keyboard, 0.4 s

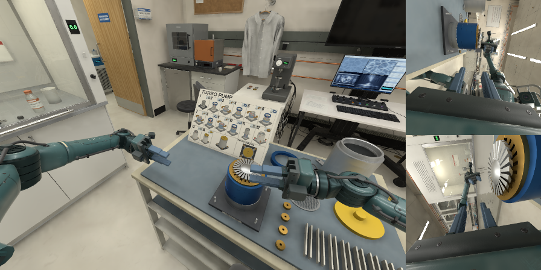R 139 322 283, -94 12 32, 15 99 6, 32. L -130 377 401, 90 11 -42, 2 -98 -20, 37. Base. Head 11 34. Camera 548, 0 57 82, 100 0 0

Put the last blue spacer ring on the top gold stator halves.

R> d76 f5 w39 i6 e3 l19 L> a6 f21 w19 i27 e8 j3 z13
